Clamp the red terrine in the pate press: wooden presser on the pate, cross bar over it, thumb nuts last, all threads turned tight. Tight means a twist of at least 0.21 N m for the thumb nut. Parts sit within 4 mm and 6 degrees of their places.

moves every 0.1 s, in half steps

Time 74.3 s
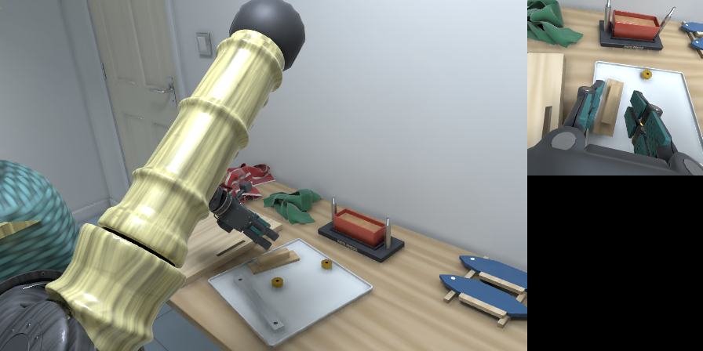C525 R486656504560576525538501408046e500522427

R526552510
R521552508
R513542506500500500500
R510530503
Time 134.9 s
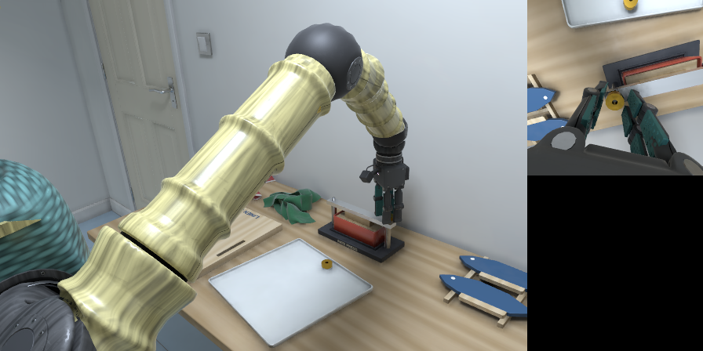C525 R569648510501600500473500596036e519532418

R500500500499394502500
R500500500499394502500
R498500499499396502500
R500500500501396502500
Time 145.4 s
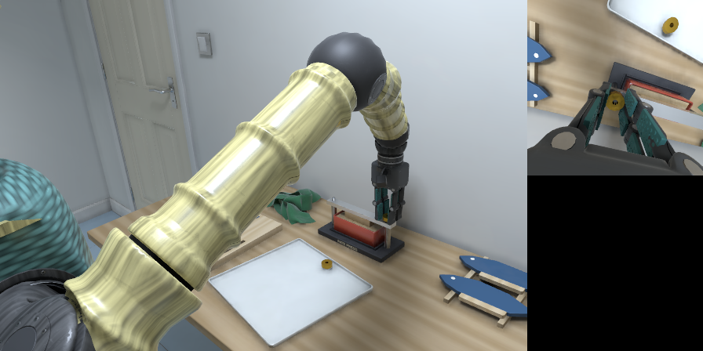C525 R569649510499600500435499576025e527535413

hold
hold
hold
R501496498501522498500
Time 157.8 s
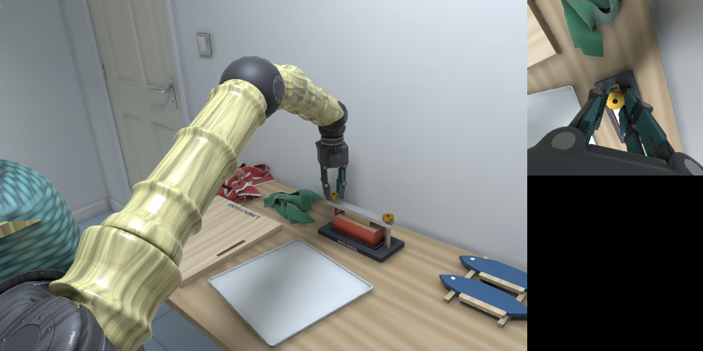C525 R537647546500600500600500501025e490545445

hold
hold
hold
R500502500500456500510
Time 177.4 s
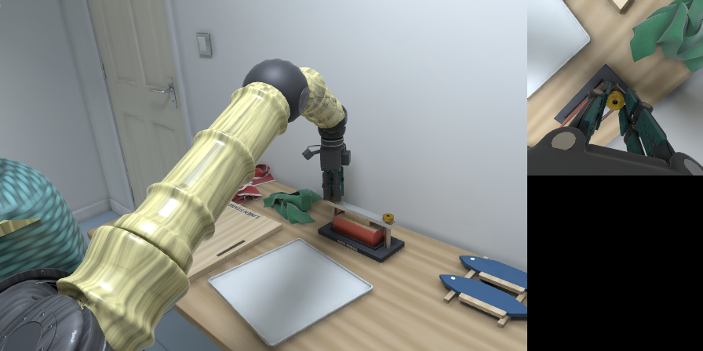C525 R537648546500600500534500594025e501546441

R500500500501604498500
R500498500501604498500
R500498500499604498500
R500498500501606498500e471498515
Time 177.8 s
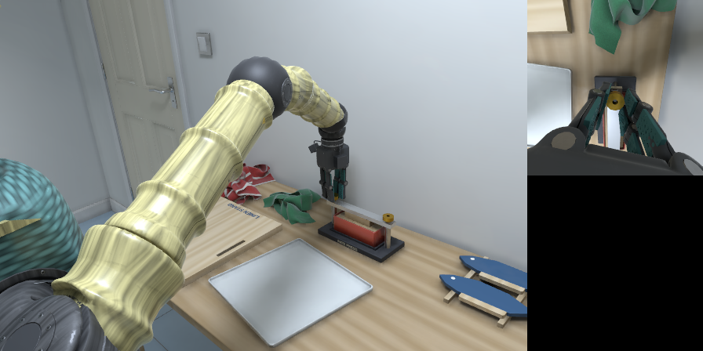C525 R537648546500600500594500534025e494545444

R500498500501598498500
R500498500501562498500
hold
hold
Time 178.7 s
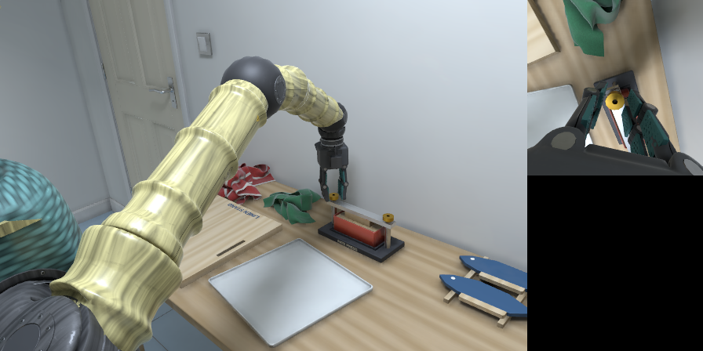C525 R537648546500600500598500519036e491545445

R500502500500400500500
R498502499499396502500e534504485
R498498499499396502500
R500498500500396500500
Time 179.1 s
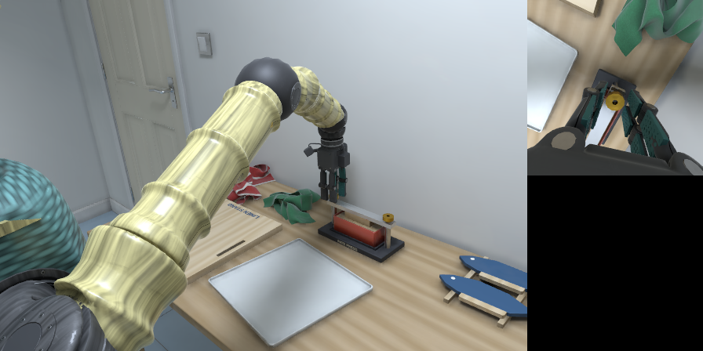C525 R537648546500600500557500582036e497546442

R500500500500396500500e534508485
R498500499499394502500
R502500499499396502500
R500500500500396500500
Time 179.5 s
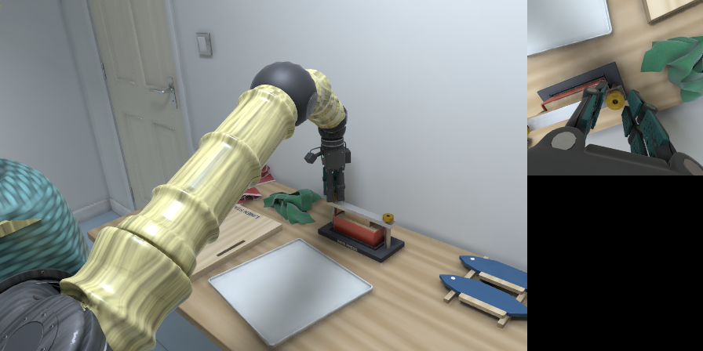C525 R538648546500600500483500599036e504548439

R498500499500396500500
R498500499500396500500e529512487
R500500500500396500500
R500500500499396502500
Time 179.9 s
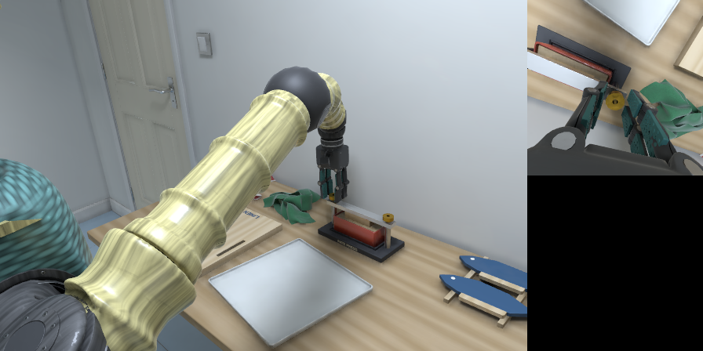C525 R537648546500600500419500558036e509550436

R500500500498396501500
R500500500500396500500e527516485
R500500500500396500500
R501500498500396500500
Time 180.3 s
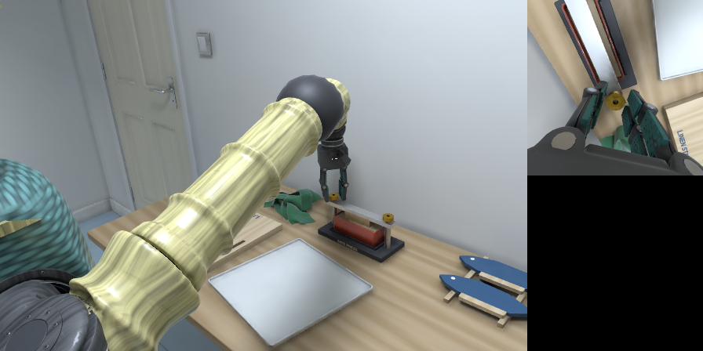C525 R538648546501600500401501485036e515553434

R498500499499396502500
R498500501499396502500
R500500500500396500500e522520490
R500500500500400500500
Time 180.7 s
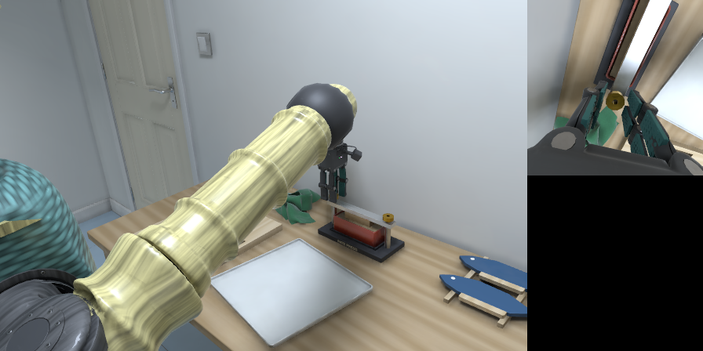C525 R537648546500600500440500420036e518557432

R500500500500424500500
R500498500500450500500
R498500499500462500500
R498500499499466502500
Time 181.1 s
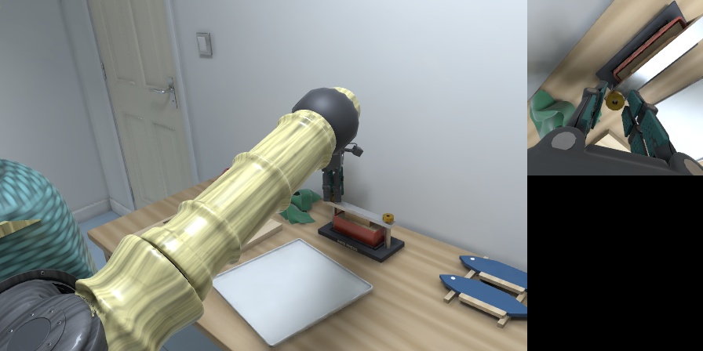C525 R537648546500600500475500403036e520559431

R500500500499466502500
R500500500500468500500
R500500500500480500500
R498500499500500500484
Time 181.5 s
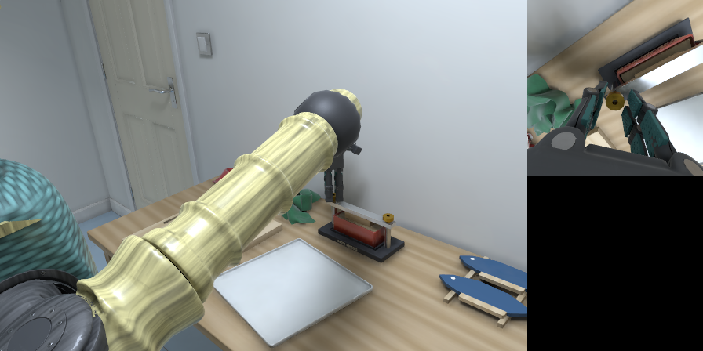C525 R537648546500600500492500400036e521560431

R500500500500544500500e498496501
R500498500501582498500
R500498500501600498500
R500498500500600500500e486486506
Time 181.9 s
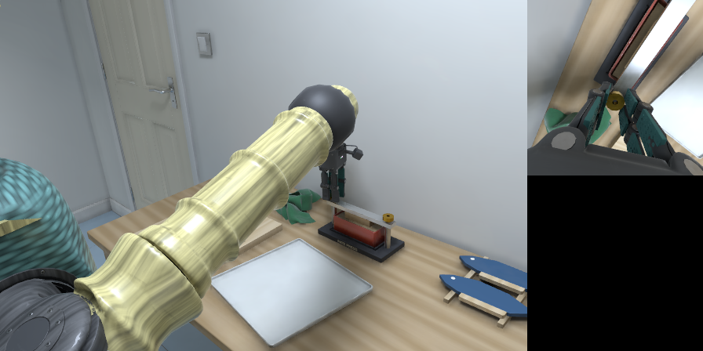C525 R537649546500600500438500421026e519557432

R500498500500578500494
R500498500501550498500
R500498500501536498500
R500498500500534500500
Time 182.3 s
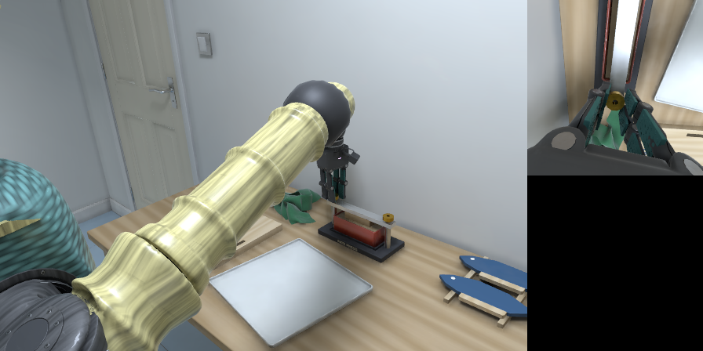C525 R537649546500600500413500450025e517555433

R500498500500536500500
R500498500500536500500
R500498500500534500500e498498501
R500498500501534498500
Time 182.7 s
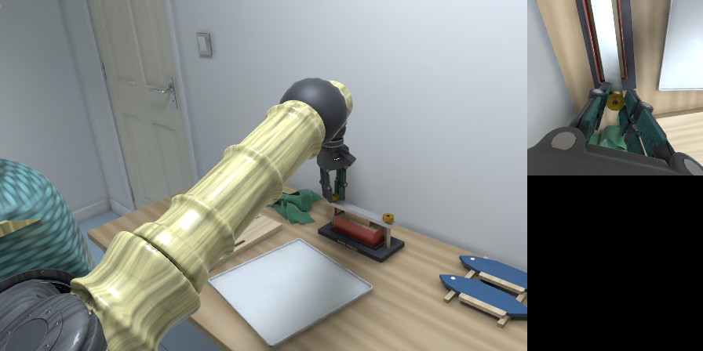C525 R537649546500600500403500475025e516554433

R500498500501534498500
R500498500500534500500
R500498500500534500500
R500498500500540500500
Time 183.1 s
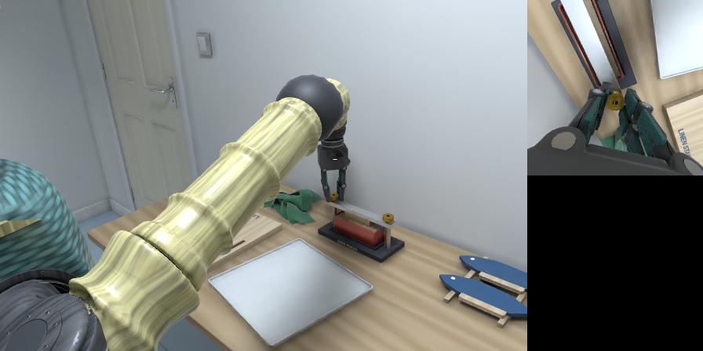C525 R537649546500600500400500500025e514553434

R500498500500564500500
R500498500501588498500e484490512
R500498500499600498500
R500498500500604500500
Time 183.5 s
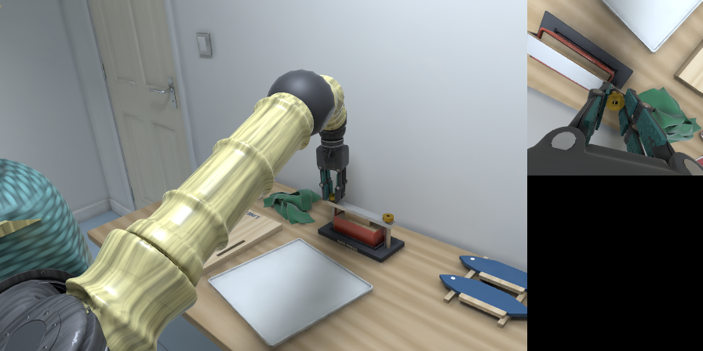C525 R537649546500600500421500561025e511551436

R500498500501606498500
R500498500499604498500
R500498500499604498500e476492512
R500498500501604498500
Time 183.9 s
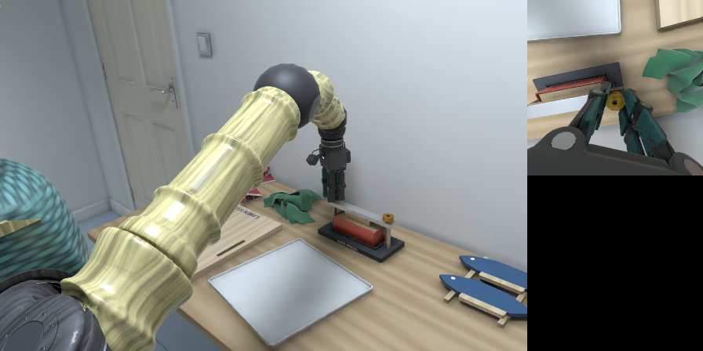C525 R537649546500600500487500599025e505548438

R500498500501604498500
R500498500501606498500
R500498500501606498500
R500498500501604498500
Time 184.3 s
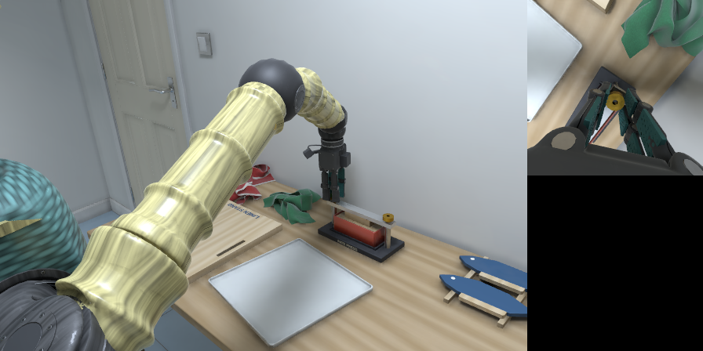C525 R537649546500600500560500580025e499546441

R500498500501604498500
R500498500501604498500e473496513
R500498500501604498500
R500496500501598498500
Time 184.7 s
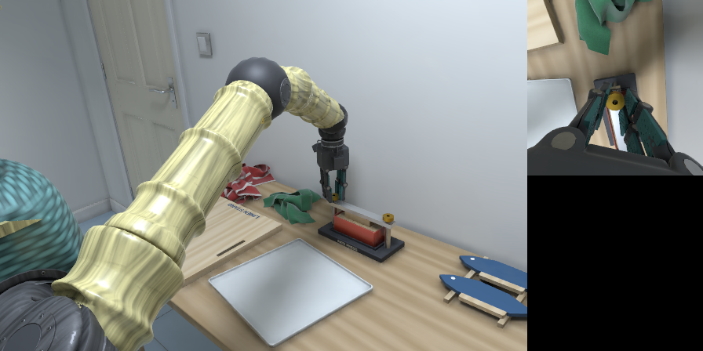C525 R537649546500600500599500516025e493546444

R500496500501562498500
hold
R500496500500502500500
R500496500500500500500
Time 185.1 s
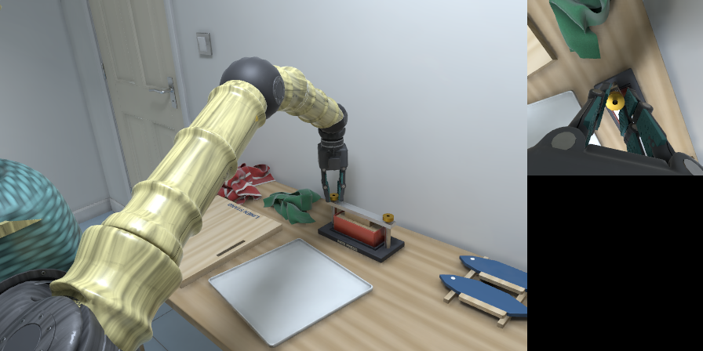C525 R537649546500600500600500497025e490545445

R500496500500494500510
R500496500500456500500
R500498500500416500500
R498502499499396502500
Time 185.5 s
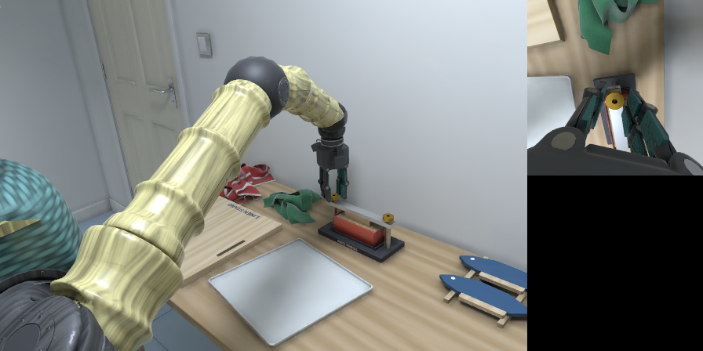C525 R537649546500600500593500538036e492545444

R498502499499392502500e536504483
R500500500500394500500
R500498500500394500500
R500500500500392500500
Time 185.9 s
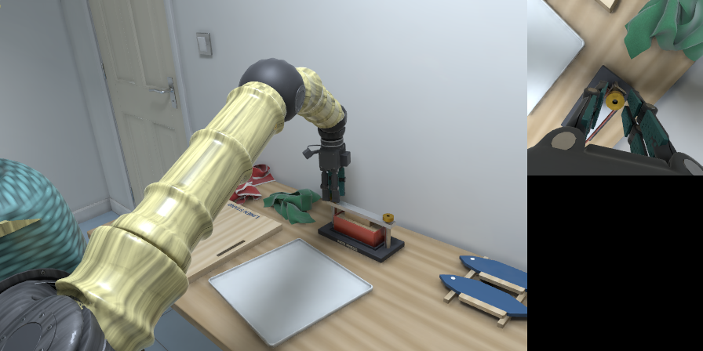C525 R537649546500600500538500593036e499546441

R500500500499392502500e534510483
R501500498499394502500
R500500500499394502500
R498500499500394500500e529512487
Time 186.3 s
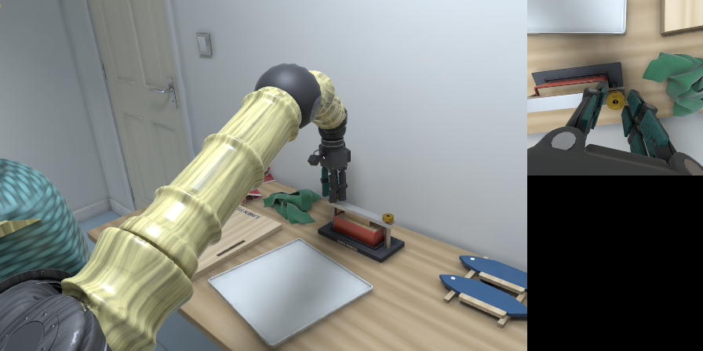C525 R537649546500600500460500592036e506548438

R498500499500394500500
R500498500500394500500
R500500500500392500500
R500500500499392502500e526518489
